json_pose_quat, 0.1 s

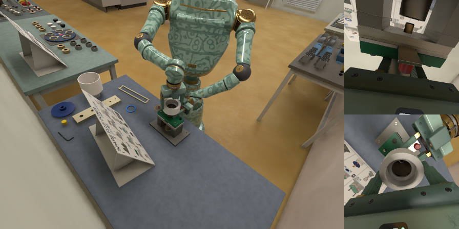R 546 -36 202, 0 0 -100, -55 83 0, 90. L 542 -34 134, 86 -50 0, 50 86 0, 39. Base. Camera 1162 80 792, -68 -12 -73, -25 97 7
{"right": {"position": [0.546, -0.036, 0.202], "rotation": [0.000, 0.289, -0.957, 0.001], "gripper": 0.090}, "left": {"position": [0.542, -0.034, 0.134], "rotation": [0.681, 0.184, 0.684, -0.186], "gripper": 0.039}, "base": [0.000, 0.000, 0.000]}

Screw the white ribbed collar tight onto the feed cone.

{"right": {"position": [0.545, -0.036, 0.202], "rotation": [0.000, 0.088, -0.996, 0.001], "gripper": 0.080}, "left": {"position": [0.542, -0.034, 0.136], "rotation": [0.683, 0.184, 0.683, -0.186], "gripper": 0.030}}
